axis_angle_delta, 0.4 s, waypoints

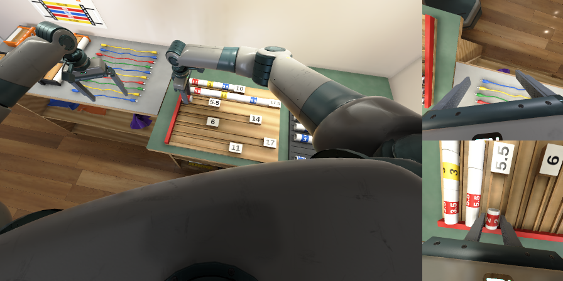R 652 -1 835, 0 -1 -100, -92 40 0, 42. L 648 330 947, 0 0 -100, 0 100 0, 128. Base. Head -12 68. Camera 113 -10 1533, 37 -8 -93, -21 -98 0

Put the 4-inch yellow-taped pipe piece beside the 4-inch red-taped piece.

right position: -1.3 -2.1 4.6
left position: 0.0 0.0 0.0; rotation: 1.00 -0.02 0.07 0.1
base: 0.0 0.0 0.0
head: 0.2 0.0
